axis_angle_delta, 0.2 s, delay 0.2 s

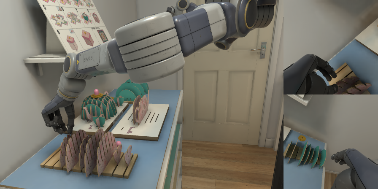R 540 -269 316, 0 0 -100, 100 0 0, 96, tips 15 -12 123, 21 106 124, 4 106 125, -13 107 122, -28 104 102. L 515 431 124, -4 -3 -100, -97 -25 4, 12, tips 15 -33 125, 24 -60 126, 6 -61 125, -10 -40 66, -21 -39 60. Base. Camera -56 787 436, 56 -77 -32, -82 -57 -6

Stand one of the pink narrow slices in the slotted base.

right position: 0.0 0.0 0.0; rotation: 1.00 0.04 -0.07 0.1
left position: 0.0 -0.2 -2.3; rotation: 0.69 0.72 0.04 0.7; gripper: 1.2; thumb: 0.0 0.0 0.0; middle: 0.0 0.0 0.0; ring: 0.0 0.0 0.0; little: 0.0 0.0 0.0
base: 0.0 0.0 0.0
